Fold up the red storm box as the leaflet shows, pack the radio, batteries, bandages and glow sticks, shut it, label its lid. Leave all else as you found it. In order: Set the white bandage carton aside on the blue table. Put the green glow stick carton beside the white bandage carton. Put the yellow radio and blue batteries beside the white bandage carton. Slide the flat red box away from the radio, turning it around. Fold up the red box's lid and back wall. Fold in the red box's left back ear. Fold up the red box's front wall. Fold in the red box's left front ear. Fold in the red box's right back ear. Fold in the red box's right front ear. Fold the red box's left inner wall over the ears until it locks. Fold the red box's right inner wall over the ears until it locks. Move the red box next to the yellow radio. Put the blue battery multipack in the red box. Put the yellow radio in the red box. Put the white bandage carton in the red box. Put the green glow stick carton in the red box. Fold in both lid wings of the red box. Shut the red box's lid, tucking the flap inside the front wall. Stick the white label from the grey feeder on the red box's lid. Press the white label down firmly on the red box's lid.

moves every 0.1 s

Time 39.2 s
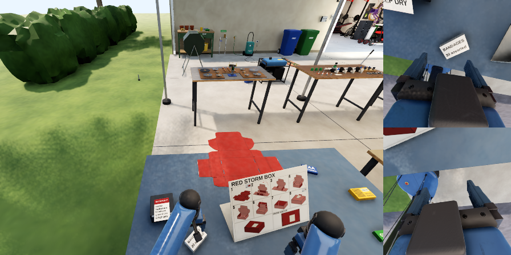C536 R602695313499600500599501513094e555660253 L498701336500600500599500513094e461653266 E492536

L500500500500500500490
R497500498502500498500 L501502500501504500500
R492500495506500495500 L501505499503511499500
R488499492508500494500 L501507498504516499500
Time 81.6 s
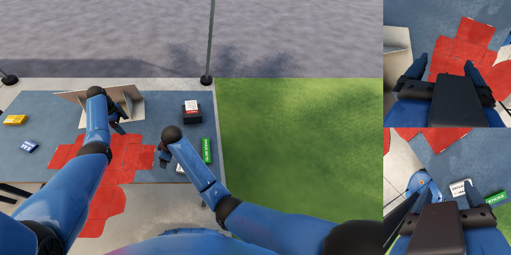C554 R470688340480598507535500594082e531646275 L410685386521598501508500400092e425623310 E500554

B496536499
L499500500 B495539499
B495543499
B495545499
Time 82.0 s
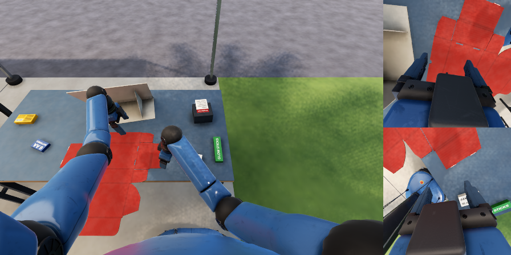C554 R470688340480598507535500594082e532646274 L410685386521598501508500400092e425622310 E500554

B495547498
B494549498
B493551498
B493552499
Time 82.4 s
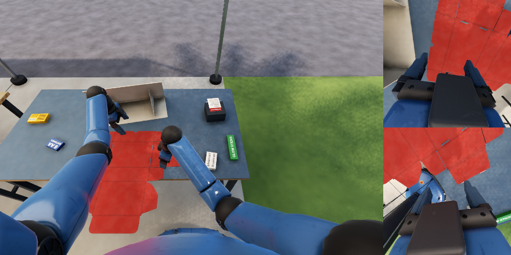C554 R470688340481598507535500594082e532646275 L410685386521598501508500400092e426622310 E500554

B494553499
B494555498
B493556498
B493556498
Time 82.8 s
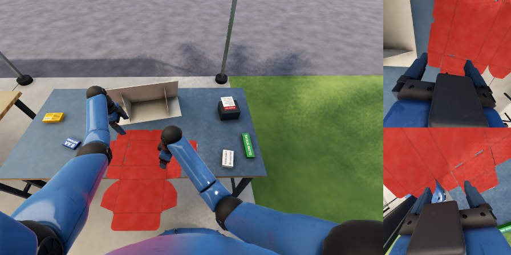C554 R470688340481598507535500594082e533646275 L410685386521598501508500400092e426622310 E500554

B493556498
B493556498
B493556499
B493556499
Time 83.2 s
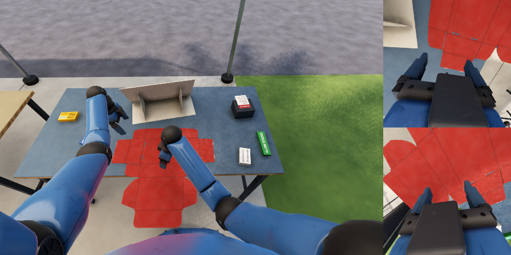C554 R470688340481598507535500594082e533646275 L410685386521598501508500400092e426622310 E500554

B494556498
B494555498
B494553498
B493551498
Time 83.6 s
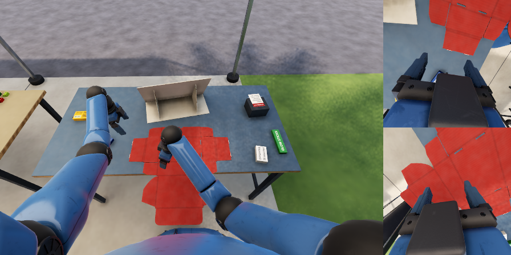C554 R470688340481598507535500594082e533646275 L410685386521598501508500400092e427622310 E500554

B494549498
B494547499
B494546499
B495544499
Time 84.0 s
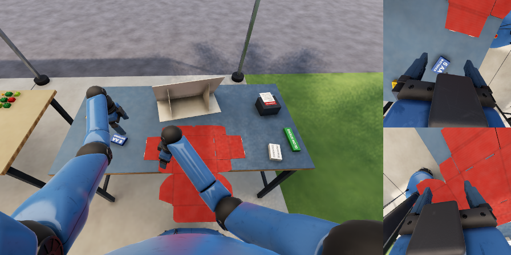C554 R470688340481598507535500594082e532646275 L410685386521598501508500400092e426622310 E500554

B495541499
B495538499
B496535499
B497532499
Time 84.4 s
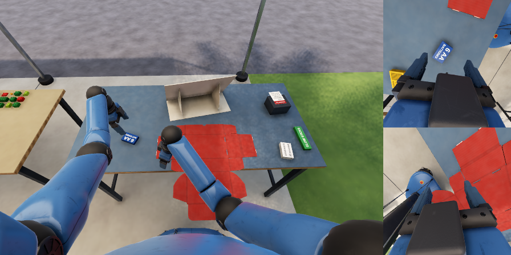C554 R470688341481598507535500594082e532646275 L410685386521598501508500400092e426622310 E500554

B497528499
B496525499
B497522499
B498519499
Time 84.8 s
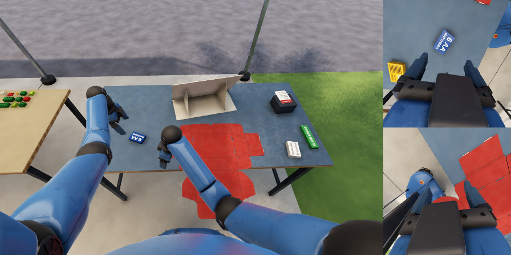C554 R470688340481598507535500594082e531646274 L410685386521598501508500400092e425622310 E500554

B498515500
B498511500
B499507500
hold
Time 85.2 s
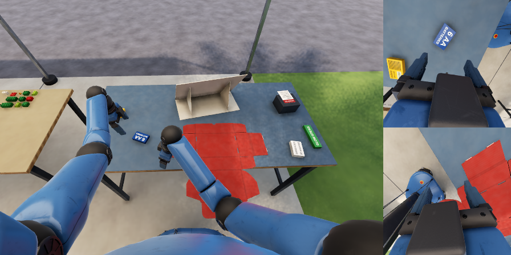C554 R470688340481598507535500594082e530646274 L410685386521598501508500400092e424622310 E500554

B502502500
B506505499
B510511499
B515517498
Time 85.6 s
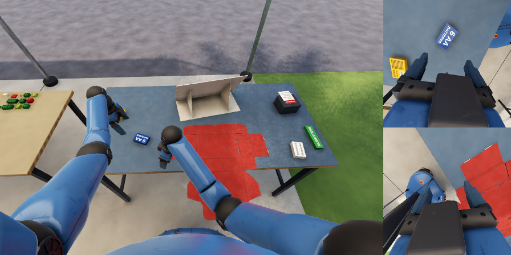C554 R469687341480598508535500594082e529646274 L409684387521598502508500400092e423623310 E500554

B520522498
B524526498
B526529498
B529531497
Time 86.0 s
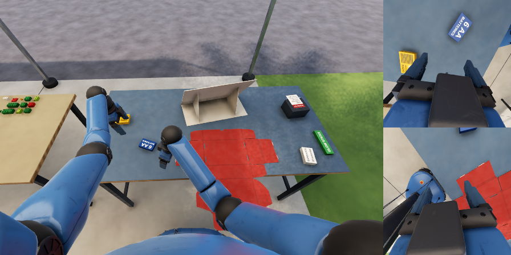C554 R470688340481598507535500594082e532646273 L410685386521598501508500400092e425623308 E500554

B531533496
B532534496
B532534497
B532534497
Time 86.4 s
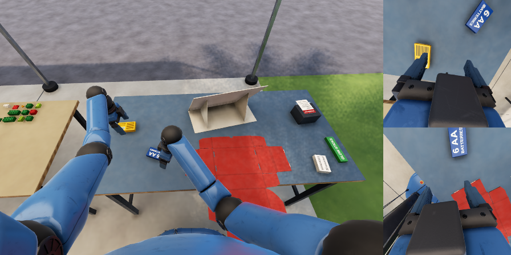C554 R470688340481598507535500594082e532646272 L410685386521598501508500400092e425622308 E500554

B531533497
B529531497
B526528497
B524526497
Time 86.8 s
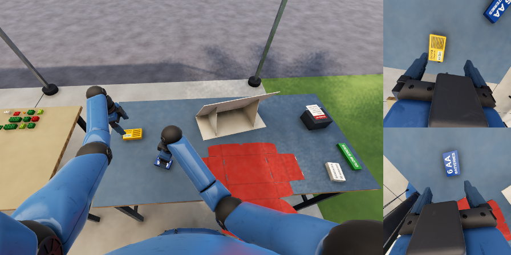C554 R470688340481598507535500594082e532646273 L410685386521598501508499400092e425622308 E500554

B520522498
B516517499
B511511499
B506506499
